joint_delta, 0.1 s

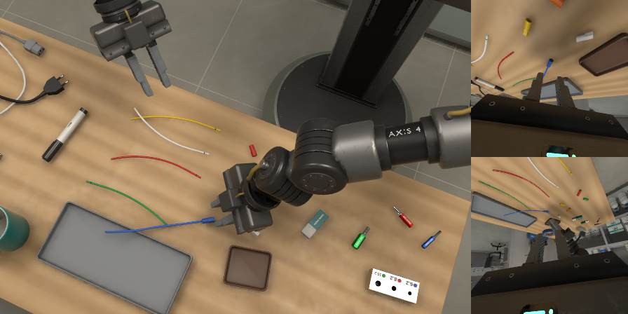R joints 56 73 -35 123 -74 7 83, 483 -345 225, 41 51 -76, -82 57 -6, 22. L joints 93 -14 -118 62 -37 2 120, 615 -175 71, 29 -43 -85, 80 60 -3, 26. Torso joints 732. Camera 750 -84 895, -28 -12 -95, -39 92 0

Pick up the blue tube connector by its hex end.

R562458435471480492473500 L475504476493567489434500
